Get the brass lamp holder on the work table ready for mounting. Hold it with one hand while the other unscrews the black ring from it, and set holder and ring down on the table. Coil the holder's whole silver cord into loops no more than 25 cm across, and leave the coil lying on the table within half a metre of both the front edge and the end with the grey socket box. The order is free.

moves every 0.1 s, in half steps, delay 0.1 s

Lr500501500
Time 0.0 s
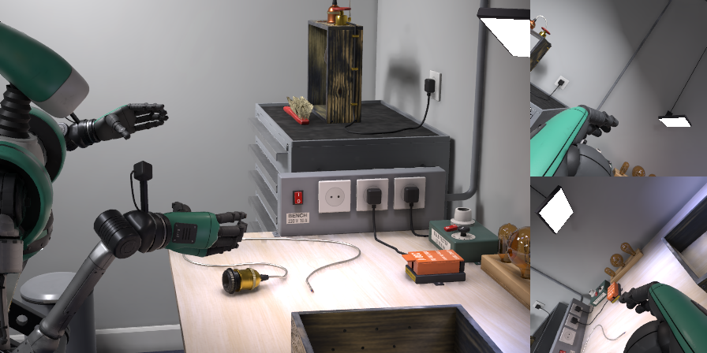C514 R475612623513507599598516486096t515488623i521606624m504606625r487607622l472604602e390672582 L427599768573505432437543435096t515512623i521394624m504394625r487393622l472396602e347672738

L509504489506504500500t500494501i500506501m500506500r500506500l500504502
L524512476514508499500t500489501i500511501m500512500r500512500l500509504
L543520458524514500500t500488501i500512501m500512500r500512500
L560528441533522499500t500494500i500505500m500505500r500505500l500504502
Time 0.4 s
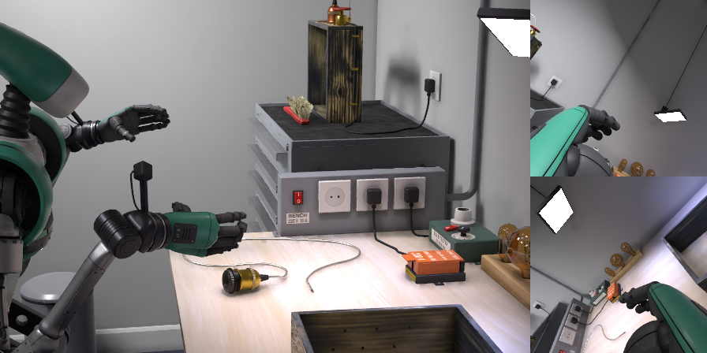C514 R475612623513507599598516486096t515488623i521606624m504606625r487607622l472604602e390672582 L432602763569511429434549444082t515502624i521405626m504404625r487404622l472403606e349672739

L568532432538526499500t500495500i500504500m500505500r500505500l501504502
L571534429543526500500t500495500i500502500m500502500
L571534429544526499500t500485501i500507501m500505500
L570534426544528499500t500497500i500501500m500501500
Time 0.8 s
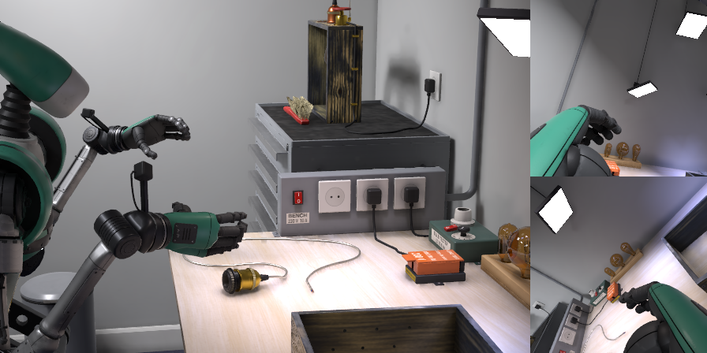C514 R475612623513507599598516486096t515488623i521606624m504606625r487607622l472604602e390672582 L444609750556530423426561471073t515496624i521409626m504408625r488409622l473407608e353671744

L570536426545528500500t500503500m500501500l500501501
L569536428547528498500
L566536431545528497500
L564536434545526497500
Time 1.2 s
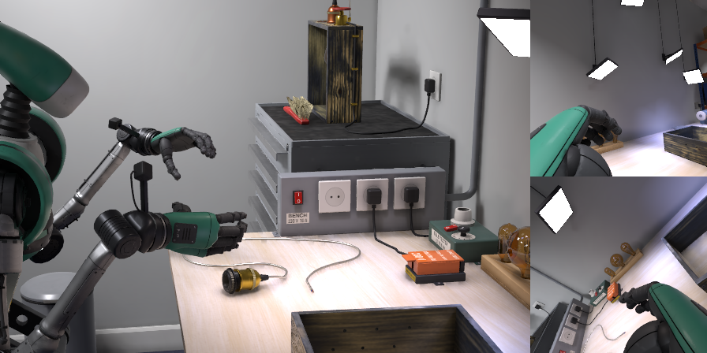C514 R475612623513507599598516486096t515488623i521606624m504606625r487607622l472604602e390672582 L459618734540555427425566509071t515496625i521410626m504410625r488409622l473409609e363667756

L561536437547526498500l499498499
L560536438547528498500e578458539
L554536441547528498500
L550536446545528497500
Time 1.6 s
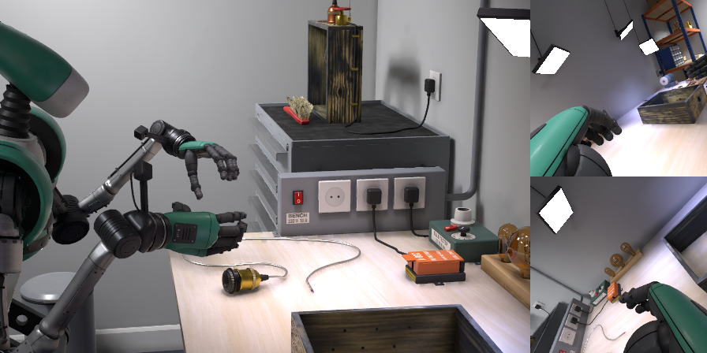C514 R475612623513507599598516486096t515488623i521606624m504606625r487607622l472604602e390672582 L472628719524580445433555550072t515496625i521409626m504410625r488409622l473411609e382656768

L546536450545528497500
L542538452545526497500
L540542455542524497500
L535548457537522498500
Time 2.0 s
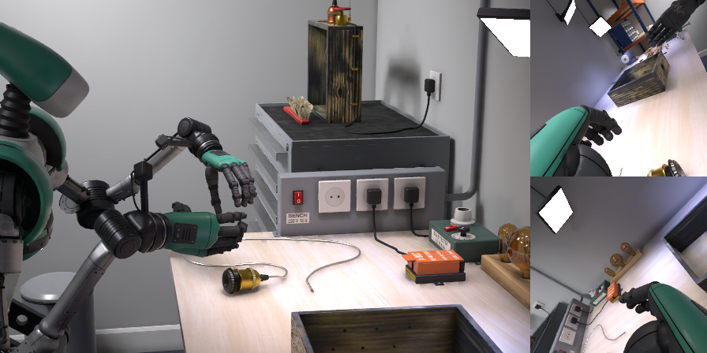C514 R475612623513507599598516486096t515488623i521606624m504606625r487607622l472604602e390672582 L480636710517593466446537575072t515496625i521409626m504410625r488409622l473411609e395650769

L528548466525516498500
L520544477
L511532488
hold
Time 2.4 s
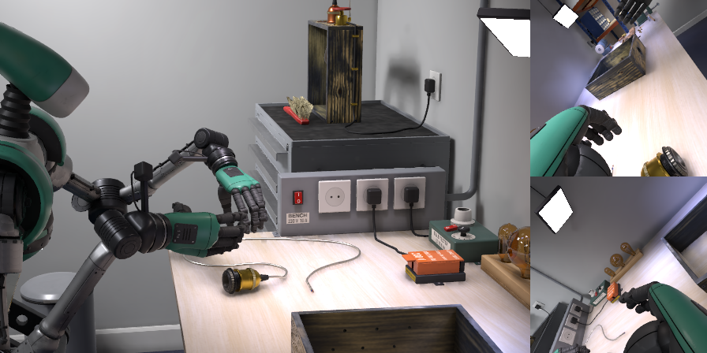C514 R475612623513507599598516486096t515488623i521606624m504606625r487607622l472604602e390672582 L486646704515597479454526585072t515496625i521409626m504410625r488409622l473411609e404647765

hold
hold
L501502498
L501512498
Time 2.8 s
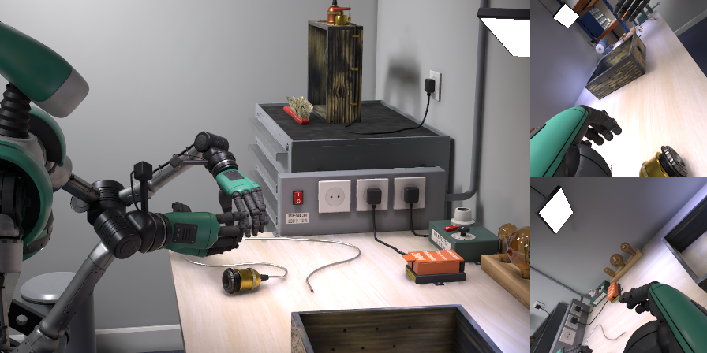C514 R475612623513507599598516486096t515488623i521606624m504606625r487607622l472604602e390672582 L486647704516597479454526585072t515496625i521409626m504410625r488409622l473411609e403648764

L501526496500502500500
L502542491
L504556490500504500500
L506562490
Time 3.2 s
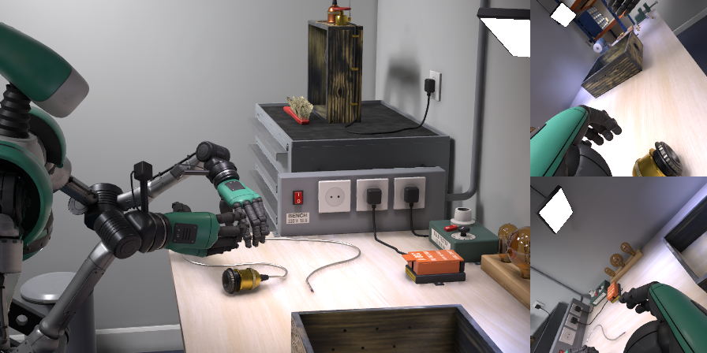C514 R475612623513507599598516486096t515488623i521606624m504606625r487607622l472604602e390672582 L486654702515597479455526585072t515496625i521409626m504410625r488409622l473411609e402650764

L506560490500502500500
L505550491
L504540493
L504526493
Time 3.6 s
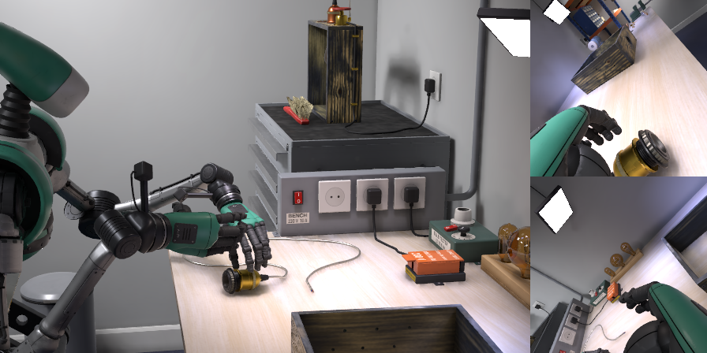C514 R475612623513507599598516486096t515488623i521606624m504606625r487607622l472604602e390672582 L487666700515597478456526586072t515496625i521409626m504410625r488409622l473411609e399654761

L502518494
hold
L500502500
hold
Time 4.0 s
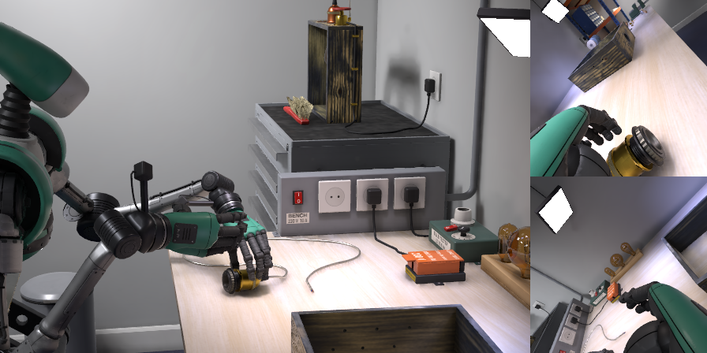C514 R475612623513507599598516486096t515488623i521606624m504606625r487607622l472604602e390672582 L488669700515596478456526586072t515496625i521409626m504410625r488409622l473411609e399655760

hold
L500502500
L500506500
L500508500
L500508500
L500508500
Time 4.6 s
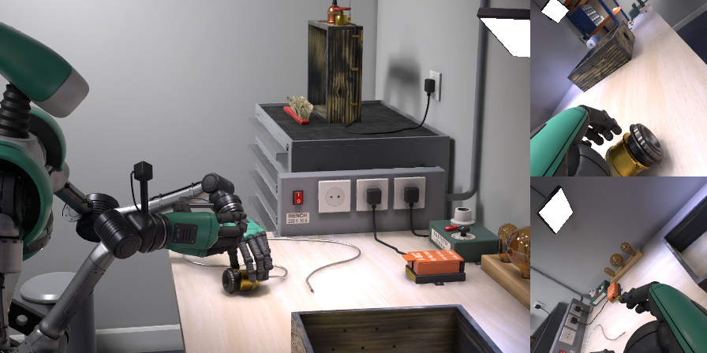C514 R475612623513507599598516486096t515488623i521606624m504606625r487607622l472604602e390672582 L488671700515596478456526586072t515496625i521409626m504410625r488409622l473411609e398655760

L499508502
L499506502
L500506500
L500508500
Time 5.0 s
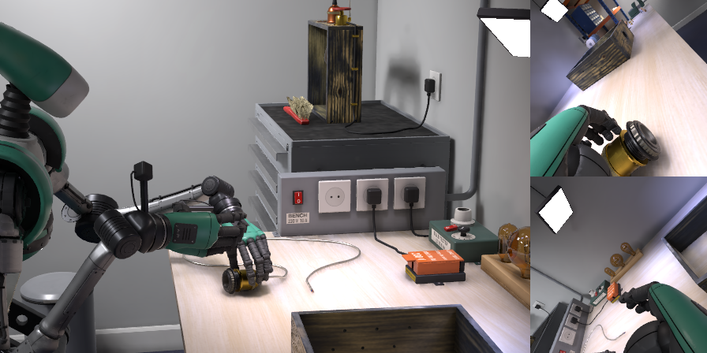C514 R475612623513507599598516486096t515488623i521606624m504606625r487607622l472604602e390672582 L488672700515596478456526586072t515496625i521409626m504410625r488409622l473411609e398656760

L500500500
hold
hold
hold
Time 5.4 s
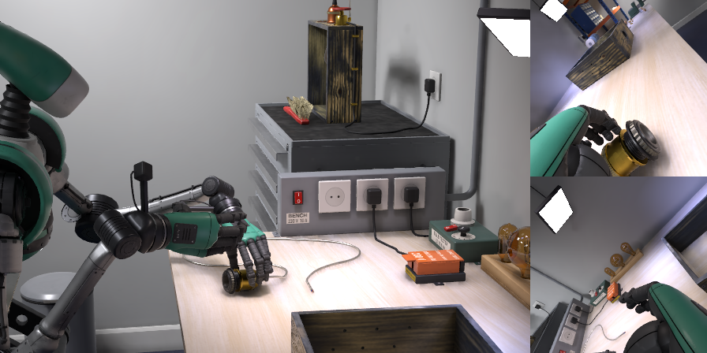C514 R475612623513507599598516486096t515488623i521606624m504606625r487607622l472604602e390672582 L488673700515597478456526586072t515497625i521409626m504410625r488409622l473411609e398656760

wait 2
L500498500t500501500l500499500
L498496499t500496500i500504500m500505500r500505500l500503500
L498492499501502498500
Li500504500m500505500r500505500l499504500
L500496500t500497500i500504500m500505500r500505500l499504500
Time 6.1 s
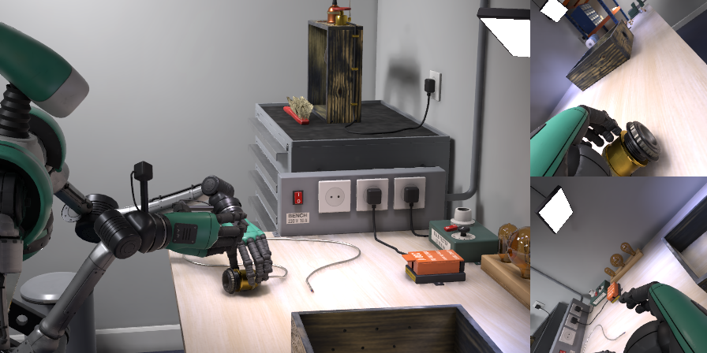C514 R475612623513507599598516486096t515488623i521606624m504606625r487607622l472604602e390672582 L488672700515597479457526586065t515494625i521413626m504414625r488413622l473414609e398656760

Lt500497500i500504500m500505500r500505500l500504500
Lt500496500i500504500m500505500r500505500l500504500
Li500504500m500505500r500505500l500504500
Lt500496500i500505500m500505500r500505500l500504500
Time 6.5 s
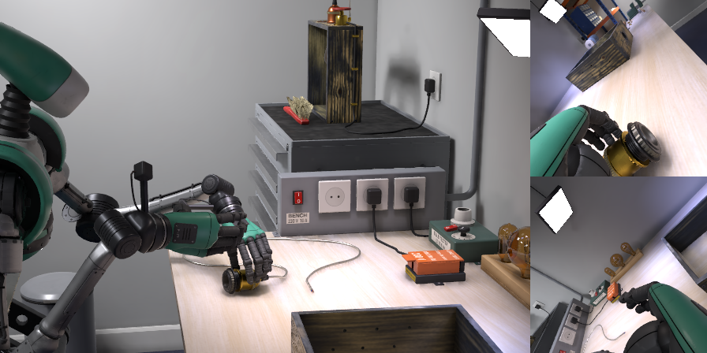C514 R475612623513507599598516486096t515488623i521606624m504606625r487607622l472604602e390672582 L488672700515597479457526586058t515491625i521417626m504419625r488419622l473419609e398656760

Lt500496500i500505500m500505500r500505500l500504500
Lt500496500i500505500m499500500r500505500l500504500
Lt500496500i500505500m500499500r500505500l500504500
Lt500495500i500505500r500505500l500504500
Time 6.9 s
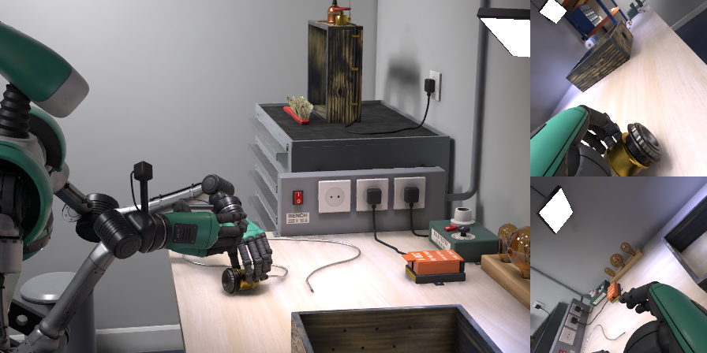C514 R475612623513507599598516486096t515488623i521606624m504606625r487607622l472604602e390672582 L488671699515597479457526586048t515486625i521423626m504423625r488425622l472424609e398656760

Lt500495500i500506500r500505500l500504500
Lt500499500i500502500m500501500r500502500l500501500
Lt500492499i500505499m500503500
Lt501484497i500509498m500505499
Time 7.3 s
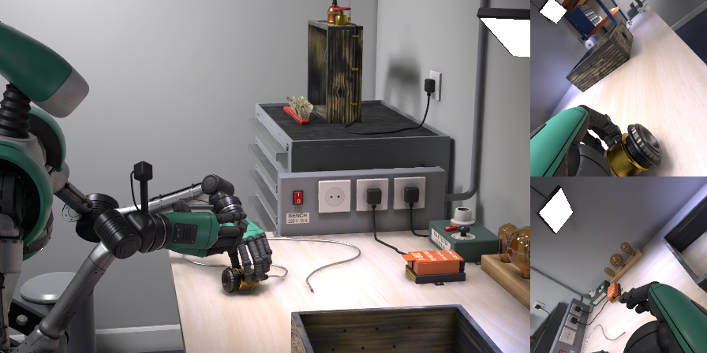C514 R475612623513507599598516486096t515488623i521606624m504606625r487607622l472604602e390672582 L488671699515597479457526586044t515483625i521426626m504422625r488431622l472428609e398656760

Lt501479495i500511497m500505498
Lt501481496
Lt501483497i499512498m500506499r500502500l500503500
Ri499500500m500493500r500499500 Li499513498
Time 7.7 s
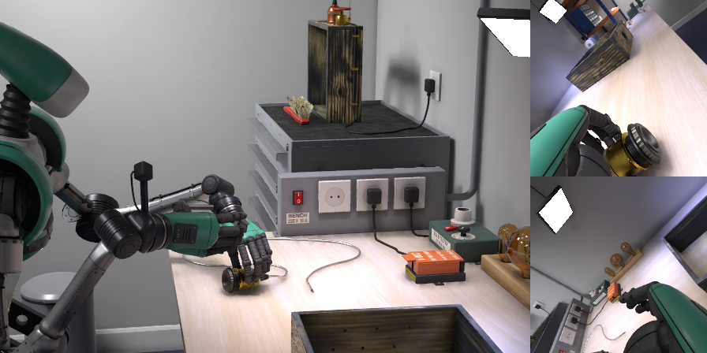C514 R475612623513507599598516486096t515488623i521606624m504606625r487607622l472604602e390672582 L488672700515597479457526586041t515480624i521426625m504424625r488430622l472428609e398656760

Ri497500500m500467494r500480501l501492504 Ll500502500
Ri495500500m501445473r501448487l503463506
Ri495500500m502449457r502438457l507439486
Rm502473461r502459447l506447460
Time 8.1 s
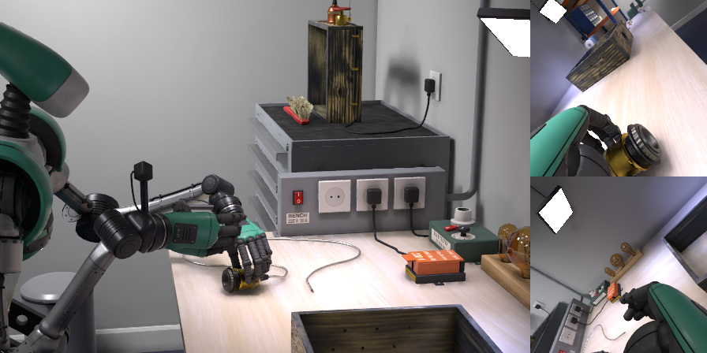C514 R475612623513507599598516486079t515488623i517605624m504560609r488567616l474579609e390672582 L488672700515597479457526586041t515481624i521427626m504424625r488432622l472430609e398656760

Rm501492478r502486461l505474456
Rm500498492r501499488l501496474
Rm500499495r500500498l500500492
Rr500500498l500500498
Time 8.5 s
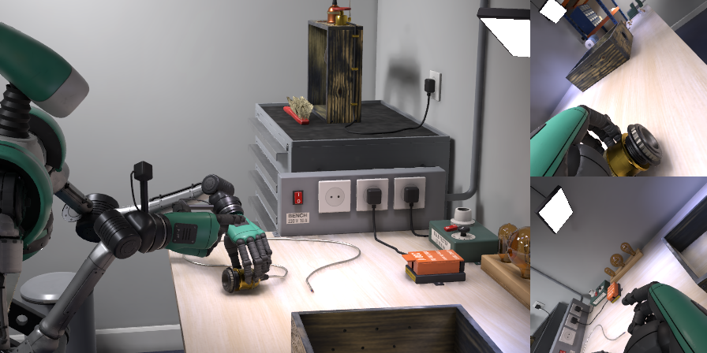C514 R475612623513507599598516486072t515488623i515605624m506544578r490540569l479538565e390672582 L488672700515597479457526586041t515481624i521427626m504425625r488432622l472430609e398656760

R499498502r500500498l500500498 Lt502485497i500510498m500505499
R500492506506498500500r500500498
R499482513514494502500r500500498l500500498e508498497
R500470521521488503500l500500498e512496492
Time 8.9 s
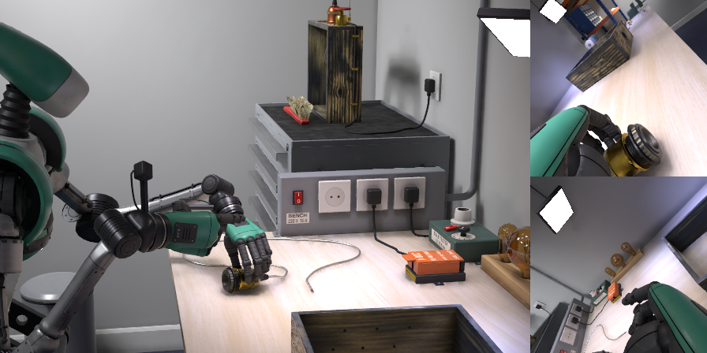C514 R475611623512505599598516487072t515488623i515605624m506543575r490540568l479539562e390672582 L488672700515597479457526586041t515481624i521427626m504425625r488432622l472430609e398656760

R499458528530484505500e516494490
R498448533539480510500e521492492
R498438536546476514500e526492488
R499430534554470521500e530490487
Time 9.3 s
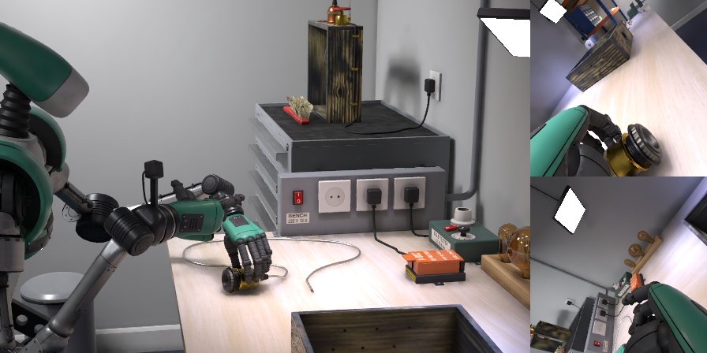C514 R474602629501484599597522503072t515488623i515605624m506543575r490540566l479539560e394670580 L488672700515597479457526586041t516481624i521427626m504425625r488432622l472430609e398655760

R500426530560466529500e532488485
R506424524566462537500e533484484
R514424518570458548500e537482482
R528428511572452558500e540478482
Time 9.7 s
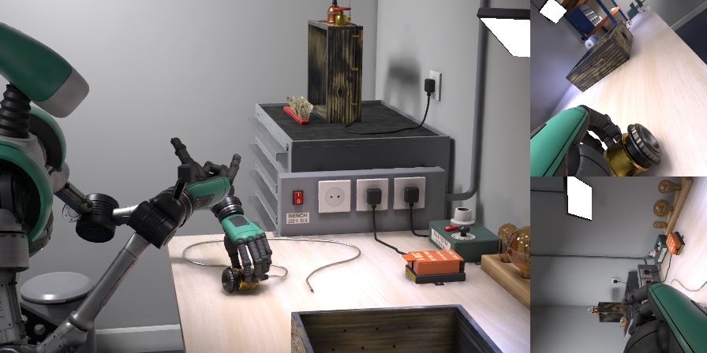C514 R474585635486443581586532538072t515488623i515605624m506543575r490540566l479539560e401667577 L488672699515597479457526586041t516481624i521427626m504425625r488432622l472430609e398656760

R544440504572450569500e541474480
R562456502572446579500e540470479
R575474505568444589500e538468478
R582492513566440598500e538462475
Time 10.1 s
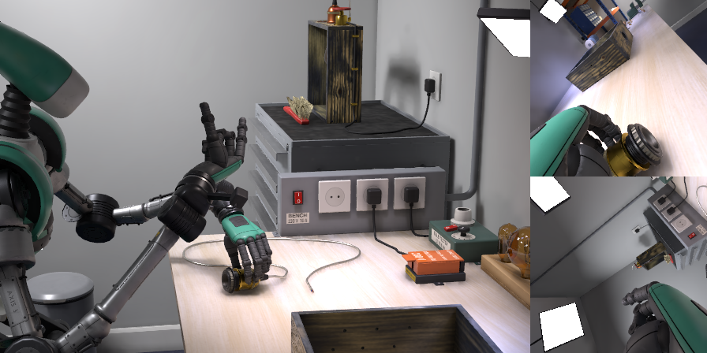C514 R484570635502407536545533583072t515488623i515605624m506543575r490540566l479539560e410662573 L488672700515597479457526586041t516481624i521427626m504425625r488432622l472430609e398656760

R580512525562436605500e535458469
R569526537557436608500
R549532541549442605500
R531536541544448598500
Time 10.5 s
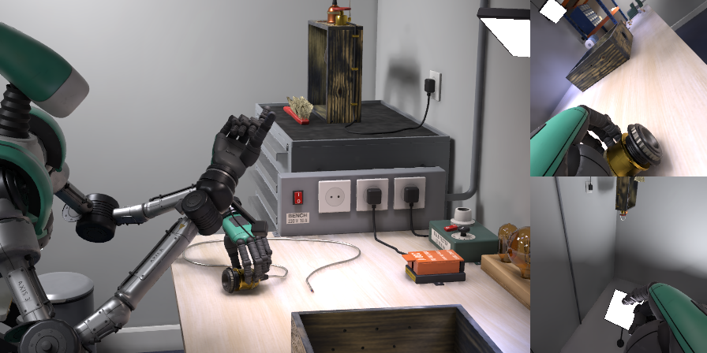C514 R504573640568428510480495598072t515488623i515605624m506543575r490540566l479539560e419650565 L488672700515597479457526586041t516481624i521427626m504425625r488432622l472430609e398656760

R519540536540456594500
R512544529538464592500
R506548521538472590500e506440460
R504554514538478587500e500438460
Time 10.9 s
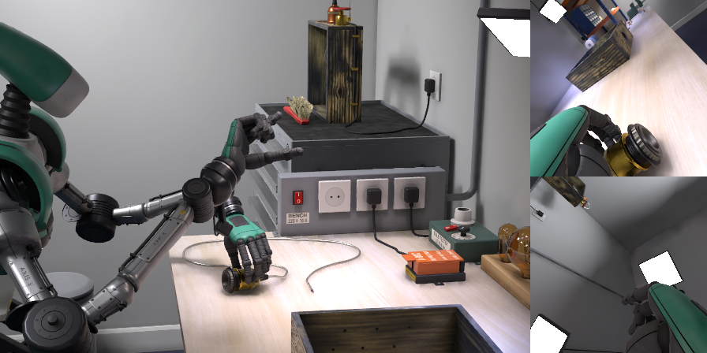C514 R509582647595476520470453583072t515488623i515605624m506543575r490540566l479539560e422642559 L488672700515597479457526586041t516481624i521427626m504425625r488432622l472430609e398656760

R502558504539486585500e495440463
R500560494539494585500e492444466
R496560486539502580500e490448469
R494558479537508576500e487450472
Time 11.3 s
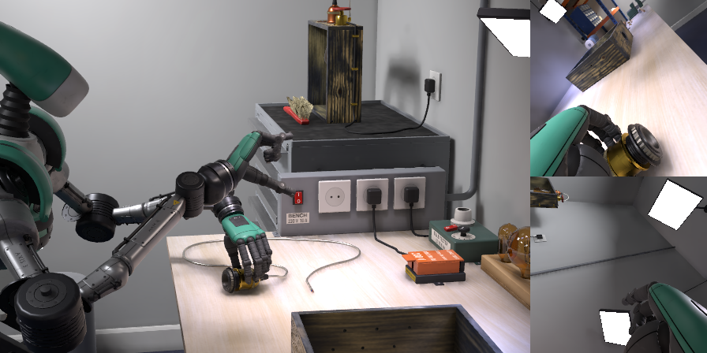C514 R510597649590529532503422562072t515488623i515605624m506543575r490540566l479539560e421630552 L488672700515597479457526586041t516481624i521427626m504425625r488432622l472430609e398655760

R494554473537514570500e484452475
R492552469535518563500e485458481
R492548466532522557500e483462480
R491544465530522551500e483466485
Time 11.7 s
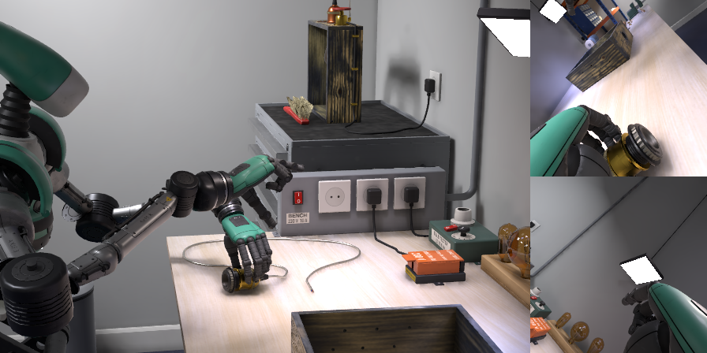C514 R508611643569561538550421536072t515488623i515605624m506543575r490540566l479539560e418620546 L488671700515597479457526586041t516481624i521427626m504425625r488432622l472430609e398655760

R492536466528524544500e483470485
R492532466525522538500e485476490
R491526471520520531500e485480490
R493522475516518525500e488482492
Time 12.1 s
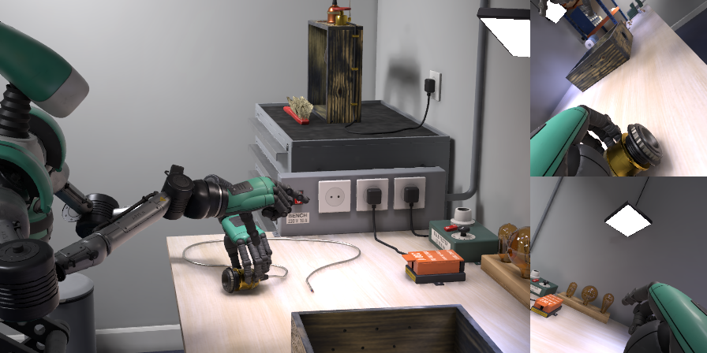C514 R506620636553573543578438510072t515488623i515605624m506543575r490540566l479539560e414614543 L488672699515597479457526586041t516481624i521427626m504425625r488432622l472430609e398656760

R496514480511514518500
R498510487508510512500
R497506495
R498502499500502503500
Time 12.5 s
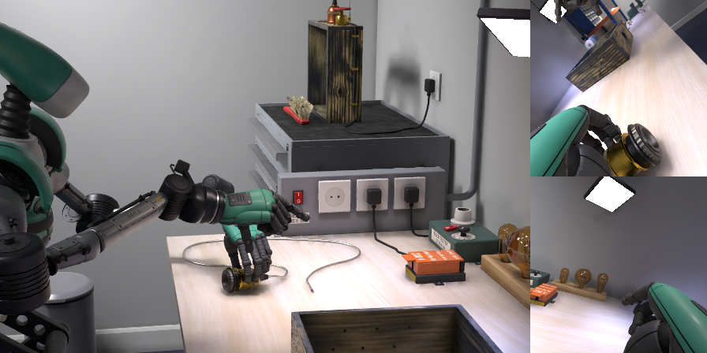C514 R505624632547576545586450496072t515488623i515605624m506543575r490540566l479539560e412611542 L488672700515597479457526586041t516481624i521427626m504425625r488432622l472430609e398656760

hold
hold
hold
R506492502502500504500t500501500i500496501 L498476499
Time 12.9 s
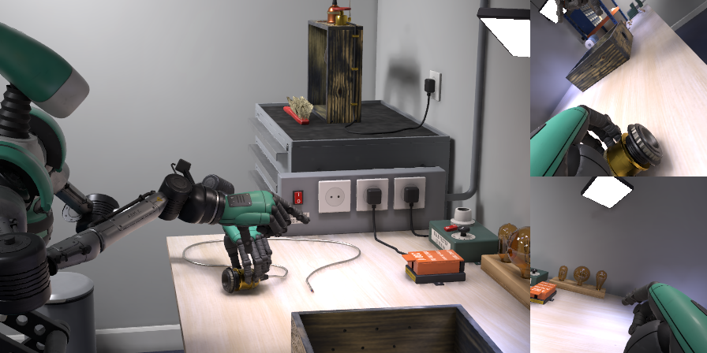C514 R505624632546577545587451495072t515488623i515605624m506543575r490540566l479539560e412611542 L488672700515597479457526586041t516481624i521427626m504425625r488432622l472430609e398656760

R513484506503502508500t500506502i500490502 L501452496499498502500
R510476516508506512500t500512501i500490501 L505430491492492503500t501484497i499511498
R500472527511506518500t500508501i500493501 L508422485485486505500
R488472535510506519500i500495500 L510428482475476507500t501482497i499512498m501505499
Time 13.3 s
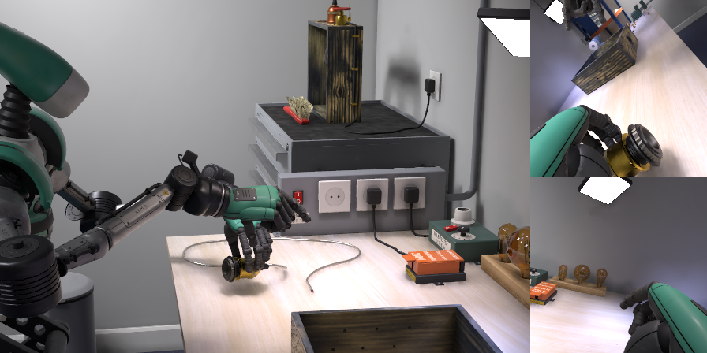C514 R506621634542578546590456492061t515494625i515596625m506543575r490540566l479539560e416613544 L488663698515596477454527585041t516481624i521427626m504425625r488432622l472430609e401654760

R477478538508506518500t500503500 L512442481468468509500t501480496i500513497
R473486540508506515500t500504500 L510460477467466511500t501479496m501506499
R470490540508506512500t500503500i500498500 L512466474465466509500
R470496540508504512500t500509501i500490501m500500498r500501498l501501498 L514476472465466509500i499513497
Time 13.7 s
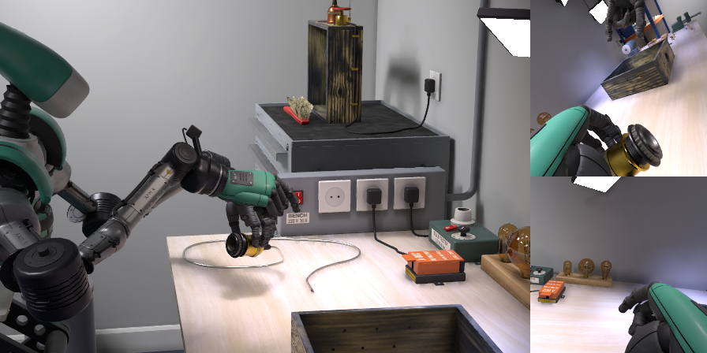C514 R502617642534579550594469485052t515500625i515591625m506543575r490540566l479539560e425617549 L491650694515591461436539566040t515481624i521427626m505425625r488432622l472430609e401655758

R470500540507504514500t500501500i500498500m500500499r500501500l500500499 L514482472467466511500
R471504541507504514500i500503500r500500501 L512488471467466511500
R474510541507504514500m500500501 L512494474465466509500
R479518542507504514500e527510529 L510500477465466509500
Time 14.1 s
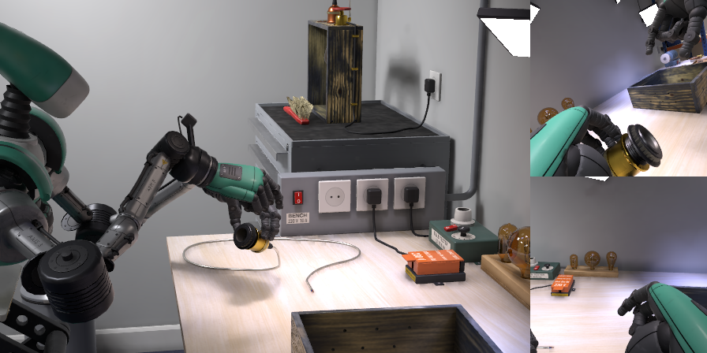C514 R496617651528580554596479480047t515504625i515588626m506543574r490541566l478539559e432620555 L494645687520580443419546536040t515481625i521427626m505425626r488432622l472430609e398661752

R481520542508504512500 L509504478467466511500
R487526539506504511500 L506506481467466511500
R495532536503502508500 L502508486467466511500
R500528527 L501508493474472509500e469526457
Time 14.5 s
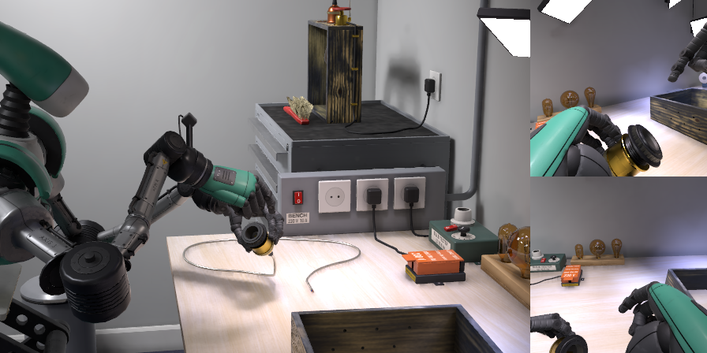C514 R492622661522579557597490476050t515502625i515591626m506543574r490540566l478539559e438624564 L497646682532564430410543498040t515481625i521427626m505425626r488432622l472430609e390671738

R500520518 L500506497482482505500e479512484
R501510508 L498502499490490502500
hold
hold
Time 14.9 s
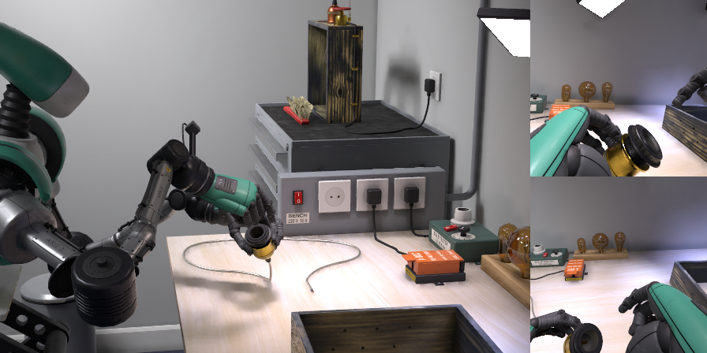C514 R492626664521579557597491476050t515502625i515591626m506543574r490540566l478539559e439625565 L497646681539556427410538482040t515481625i521427626m505425626r488432622l472430609e387672735

hold
R501506508500502500500
R504514517t500508500i500493500m500500499r500500499 Lt503479495m500506498
R507524525500504500500t500501500i500499500m500501500r500500499
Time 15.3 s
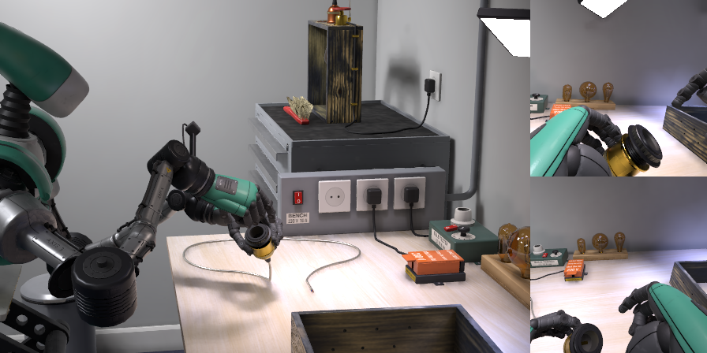C514 R492626664522579557597491476050t515502625i515591626m506543574r490540566l478539559e439625566 L497646681539557427410538482040t515481625i521427626m505425626r488432622l472430609e387672735

R510530531501504498500t500505500i500496500
R509534535501504498500t500498500i500502500r500500501
R511534533r500500501
R507528528m500499500
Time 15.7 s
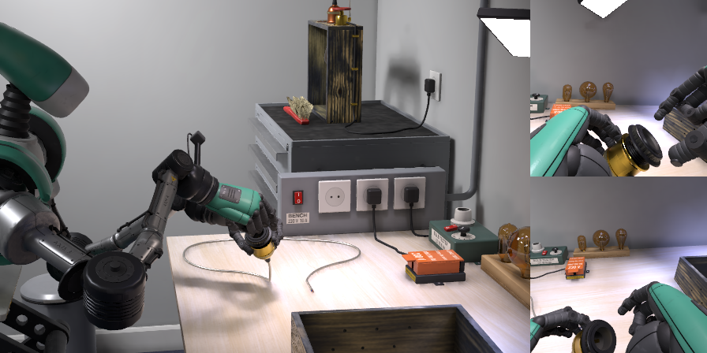C514 R494634672523579557596491473045t515506625i515588626m506544574r490540566l478539559e442630573 L497647681539557427409538482040t515481625i521427626m505425625r488432622l472430609e387672735

R506524521
R505516512e505502510
R503510508
R502504504
